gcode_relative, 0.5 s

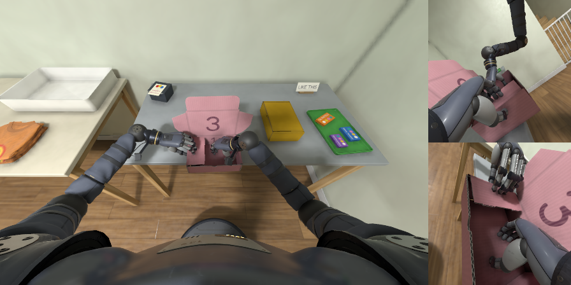R 472 -31 777, 0 0 -100, 59 81 0, 49, tips 15 16 124, 21 80 125, 4 79 125, -12 81 122, -27 82 110. L 454 115 835, -3 -53 -85, 6 85 -53, 30, tips 16 -27 123, 21 -71 125, 4 -73 125, -12 -70 122, -28 -72 109. Base. Head 0 55. Camera 119 1 1393, 58 0 -82, 0 -100 0

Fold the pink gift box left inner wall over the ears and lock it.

T1 G91 G1 X0.0 Y0.0 Z0.0 A0.0 B0.0 C0.0 S58.3
T1 M100 (thumb) -0.6 -1.3 0.6
T1 M100 (index) 1.0 -0.3 0.9
T1 M100 (middle) -0.1 2.1 0.0
T2 G91 G1 X0.5 Y-4.5 Z-31.5 A19.9 B-1.3 C-0.4 S28.7
T2 M100 (middle) -0.1 -1.2 0.2
